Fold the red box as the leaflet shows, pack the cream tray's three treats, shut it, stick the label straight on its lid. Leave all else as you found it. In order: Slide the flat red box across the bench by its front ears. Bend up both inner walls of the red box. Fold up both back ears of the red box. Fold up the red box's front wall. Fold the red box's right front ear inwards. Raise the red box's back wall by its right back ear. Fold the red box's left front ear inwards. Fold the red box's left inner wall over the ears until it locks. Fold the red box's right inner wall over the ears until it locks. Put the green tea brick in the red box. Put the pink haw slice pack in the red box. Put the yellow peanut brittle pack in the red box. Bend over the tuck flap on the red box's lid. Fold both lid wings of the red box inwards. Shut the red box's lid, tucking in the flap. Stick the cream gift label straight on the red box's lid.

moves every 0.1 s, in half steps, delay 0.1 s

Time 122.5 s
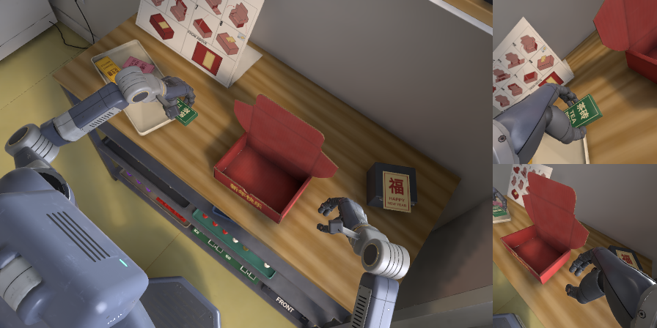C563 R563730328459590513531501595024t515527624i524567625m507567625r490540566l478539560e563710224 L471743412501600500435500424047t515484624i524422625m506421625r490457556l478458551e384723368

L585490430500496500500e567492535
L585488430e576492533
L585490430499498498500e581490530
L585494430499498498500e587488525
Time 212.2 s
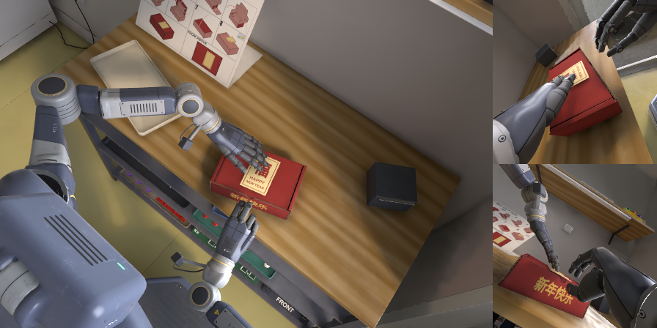C563 R515745338538547580523412540018t514530624i524563625m506563625r490540566l479539560e547738233 L504753378500600494405502530029t556396575i526357597m503347601r480357599l460377585e404696386

Lr500504504
Lr500503504
R501502502 Lm496515514r501503504
Lr501503504
Lr501503503
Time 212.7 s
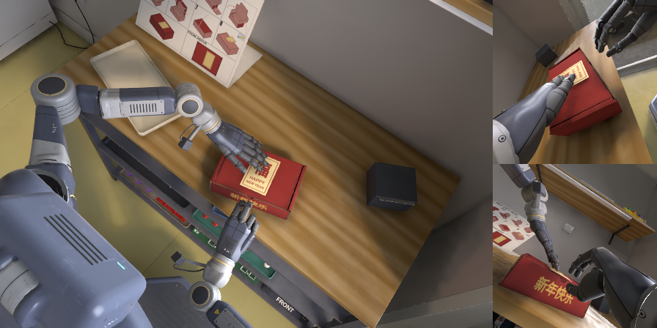C563 R515746338538547580523412541018t514530624i524563625m506563625r490540566l479539560e547738233 L504753378500600494405502530029t556396575i526357597m503346601r480356599l460377585e404696386

Lm496516515r502504504
Lm496516515
R498502501498498501500 Lr502503503
R500512503491486511500 Lm496516515
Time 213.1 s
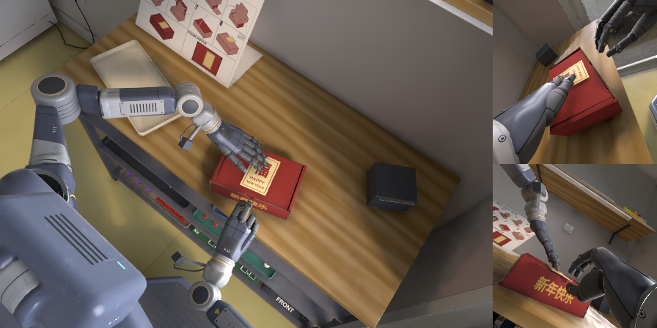C563 R515746339538547580523412541018t514530624i524563625m506563625r490540566l479539560e547738233 L504753379500600494404502530029t556396575i526357597m504346601r481356599l460377585e404696386

R502522506484474521500
R504528507484468527500 Lr501502502
R501530507482466528500 Lm496517516
R502528509481466527500 Lr501502502
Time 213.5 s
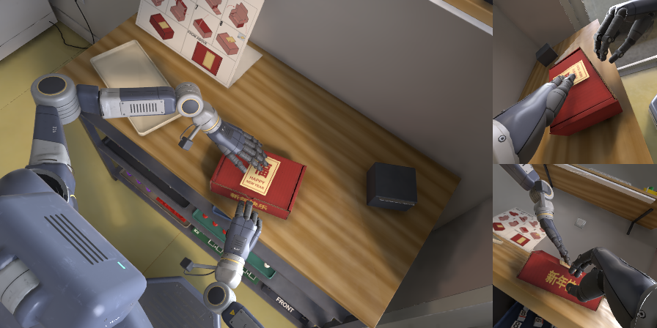C563 R514751340514560579527421555018t514530624i524563625m506563625r490540566l479539560e554730231 L504753379500600494404502529030t556396575i526357597m504346601r482356598l460377585e404696386

R503526510482468526500
R505522515487478519500 L492518497502496517500
R507516518492488509500 L491516492502494517500r501502503
R505508512 L488518489m496518516
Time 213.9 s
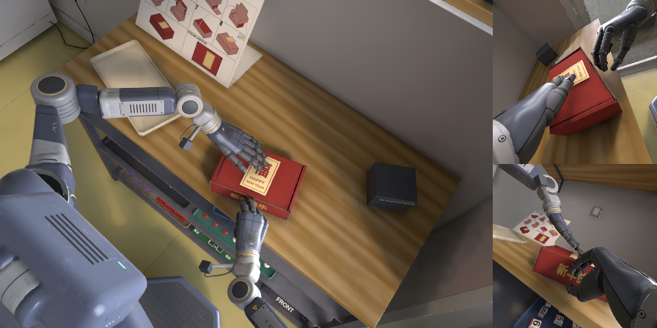C563 R514757343489569572527432569018t514530624i524563625m506563625r490540566l479539560e561719230 L504753378500600494404501528030t556396575i526357597m504346601r482356598l460377585e404696386

R501502504m500501500 L487518488502496514500r502502502
L486518483505498515500m497518517r503502502
Rm500503501 L485518479507500515500
L481518472510500512500m500519517
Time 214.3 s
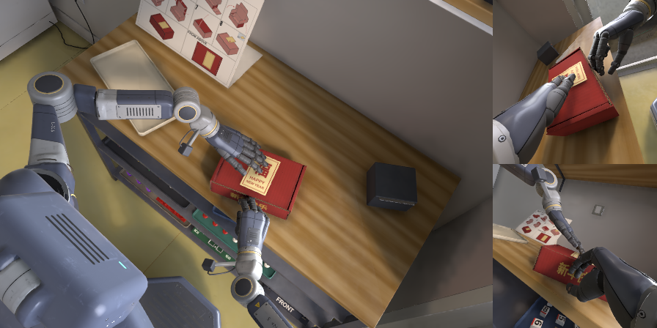C563 R514757343487569571526433569017t514530624i524563625m506561624r490540566l479539560e562718231 L504753376500600496403501525030t556396575i526357597m498346600r482356598l460377585e402694386

Rm500504502 L478516466515502511500m502518517
Rm500505502 L477516464515504511500i500501501m506518517r503501501
L476516460513506510500m510518517r503500500
Rm499507502 L476516457513508510500i503501502m513518517r503499499e514472504
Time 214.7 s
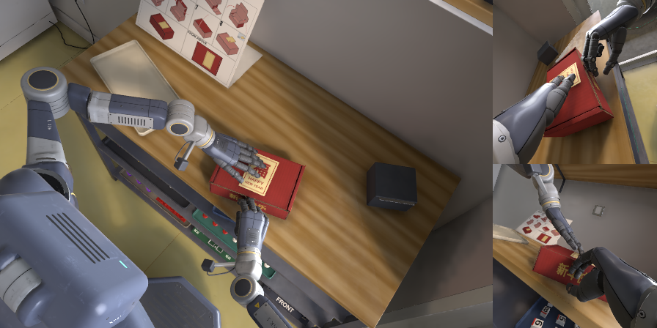C563 R514757343487569571526433569016t514530625i524563625m507560624r490540566l479539560e561718231 L501753371502600506402500522029t556396575i524356596m490347601r480357599l460377585e400691385

Rm499508503 L479516457513508510500i504501502m515517517r502498498e515470505
Rm499509503 L478516456513510510500i504501502m517517517
Rm499510503 L479516457512510508500m519517516
Rm500510503 L485514471i502501501m520516516
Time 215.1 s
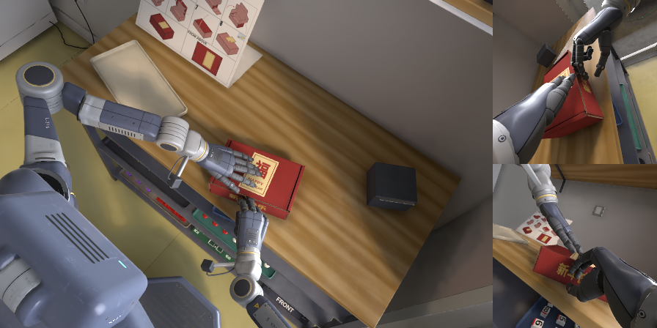C563 R513757343487569572526433569016t514530625i524563625m506560624r490540566l479539560e561718231 L499753365503599516402500522028t556396575i527356596m490349603r480357599l460377585e399686385

Rm500511503 Lm521516514
Rm500511503 L491514487502508511500m522515513
Rm500512503 Lm523515513
Lm523514512
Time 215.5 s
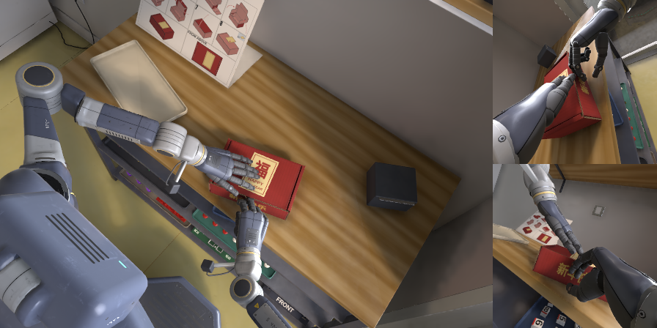C563 R513757343487569572526433569017t514530625i524563625m506561624r490540566l479539560e561718231 L498753364504598518402500521028t556396575i528357597m493350604r481356598l460377585e398686385

Rm500513503 L491512484m524515513
L494498490496510514500m525514512
Rm499513504 L498484494493510514500i500501501m525514512
Rm499513504 L500486497494508511500i499500500m523514510
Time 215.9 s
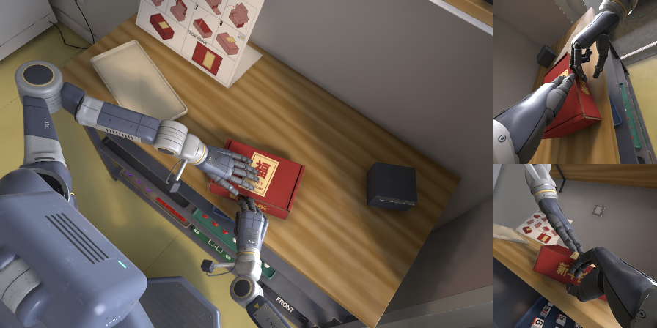C563 R513758343487569571526433569018t514530625i524563625m506562625r490540566l479539560e561718231 L498751364502599516402499521027t556396575i528357597m504351607r482355598l460377585e399686385

L497498497495506510500m516513508
L492512497i499499499m514509504
Rm500508501 L488526495m510506503
Rm501507501 L485536495m508506504
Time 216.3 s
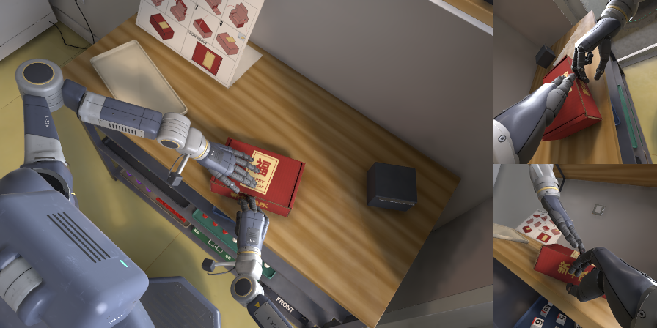C563 R514758343487569571526433570020t514530625i524563625m506566627r490540566l479539560e561718231 L498751365501599513403498522026t556396575i528357597m515354609r482355598l460377585e399684386

Rm501506501 L485540495m507505504e504508502
Rm501505501 L489534494m506506505
L493526492m505508508
Rm501504500 Lm504510510
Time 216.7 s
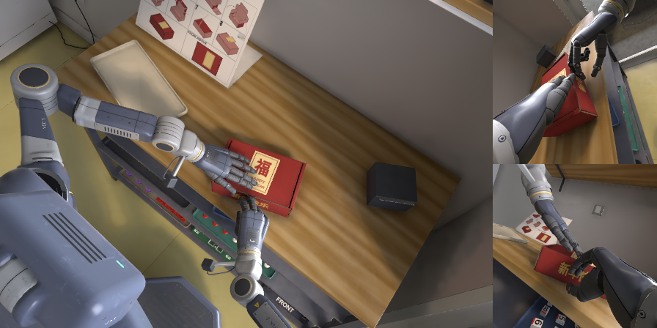C563 R514758343488569571526433569020t514530624i524563625m506567626r490540566l479539560e561718231 L497754365504599512403502522031t556396575i527356596m514345599r482355598l460377585e396687385

Rm501503500 Lm504511511
Li500502503m503512512
R500498497m500502501 L495512494m502513513
R500490476 L495488494i500503503m502513514
R506480455500498500500m500501500 L492460497i501503503m501513514
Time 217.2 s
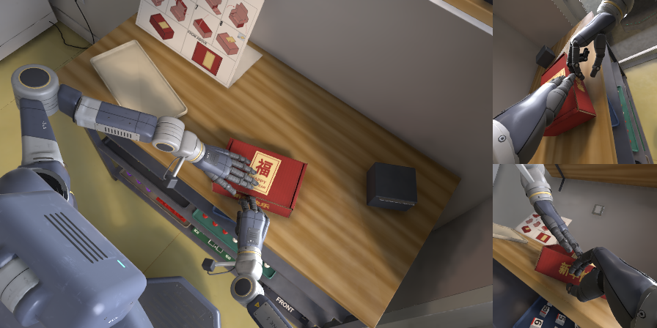C563 R514758343488569571527433569020t514530624i524563625m507567626r490540566l479539560e561718231 L497754365504599511403502523031t556396575i526355595m512344598r482355598l460377585e396688385

R528464450496494501500m500497499 L479442503500504513500i500501501m499512512
R550450454491486502500m500496499 L461434510495502510500i500499499m497505505e472458489
R562444462489482502500e495416417 L439440521488498508500m493494495e442472479
R566444470487482503500e460470398 L421448531482498507500i500499499m493492492e423494469
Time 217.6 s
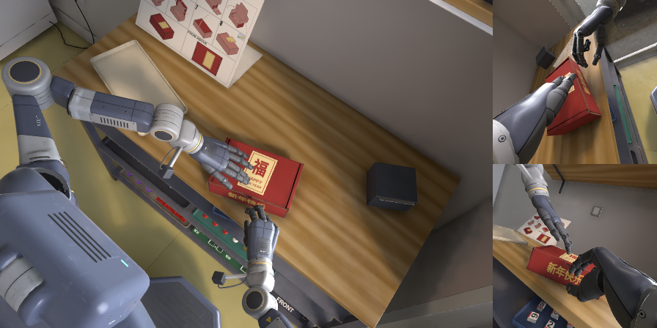C563 R520751334483571568523435573019t515530624i524563625m507566626r490540566l479539560e564705219 L492743366498599510403496525023t556396575i527357598m512358613r482355598l460377585e393680384

R572444470485482505500m500499500e438520403 L411452534481498506500m495493493e419506461
R576444469484480503500e444534432 L412454533481498506500m498495494e428506459
R578442468486480502500e469518466 L443470523487498503500
R572444470487480503500 L479490510
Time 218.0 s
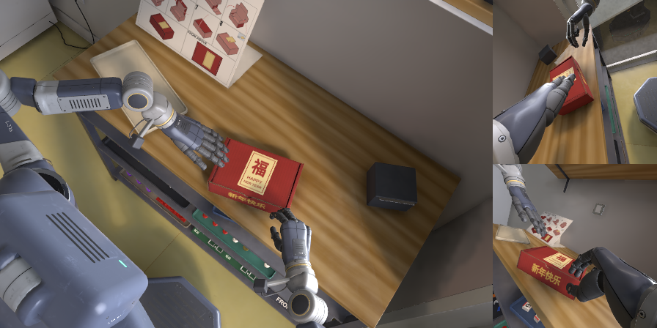C563 R536738327473578557514444582018t514530625i524563625m506564626r490540566l479539560e553703200 L474732372494600497403495524028t556396575i527356597m505349604r482355598l460377585e376680376

R546464479493486504500
R513486494
hold
hold
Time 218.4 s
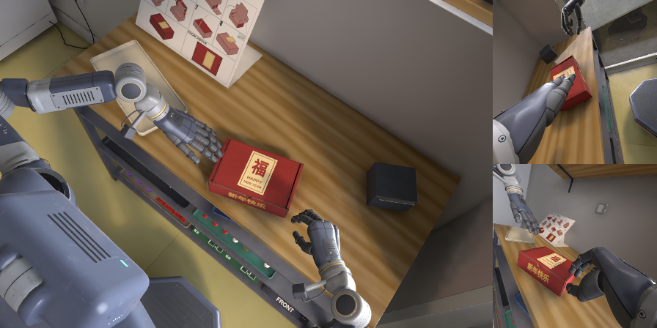C563 R546731322466580550507450586018t514530625i524563625m506564626r490540566l479539560e552703198 L472731373494600494403495523029t556396575i527356597m505347602r482355598l460377585e374680374

hold
R499500498
hold
R499500496 L498502501
hold
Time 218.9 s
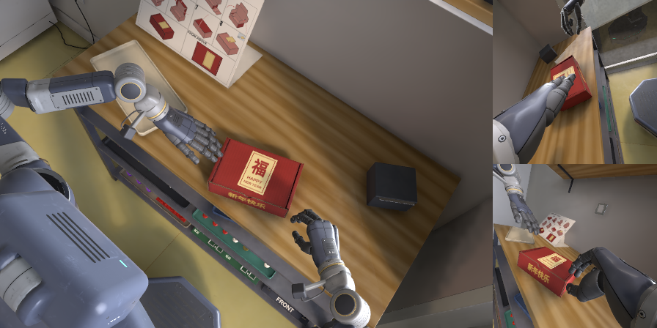C563 R546731323466580550507449586018t514530625i524563625m506564626r490540566l479539560e552703198 L472731373494600494403495523029t556396575i527356597m505347602r482355598l460377585e374680374

hold
hold
hold
hold
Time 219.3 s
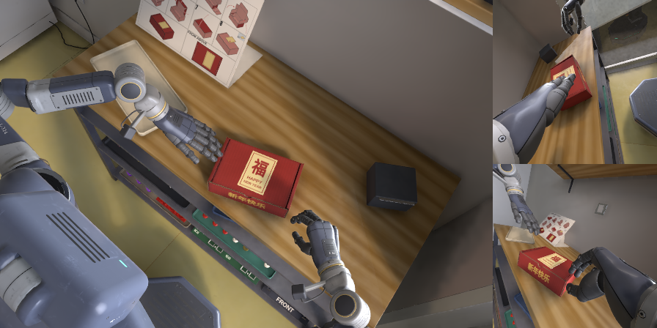C563 R546731322466580550507449586018t514530625i524563625m506564626r490540566l479539560e552703198 L472732374494600494403495523029t556396575i527356597m505347602r482355598l460377585e374681374

hold
hold
hold
L499498498
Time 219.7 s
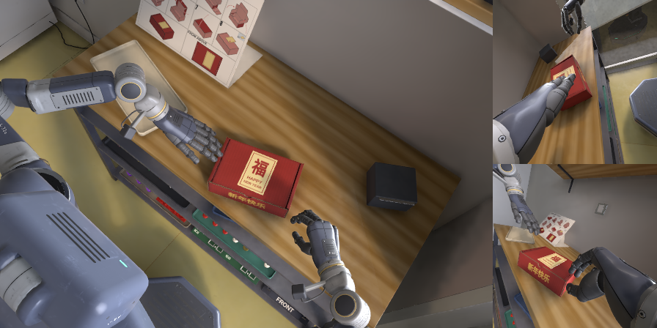C563 R546731322466580550507449586018t514530625i524563625m506564626r490540566l479539560e552703198 L472732374494600494403495523029t556396575i527356597m505347602r482355598l460377585e374681374

hold
hold
hold
hold
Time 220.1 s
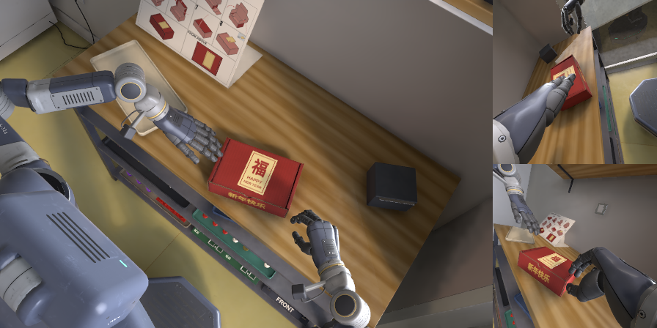C563 R546731322466580550507449586018t514530625i524563625m506564626r490540566l479539560e552703198 L472732374494600494403495523029t556396575i527356597m505347602r482355598l460377585e374681374

done
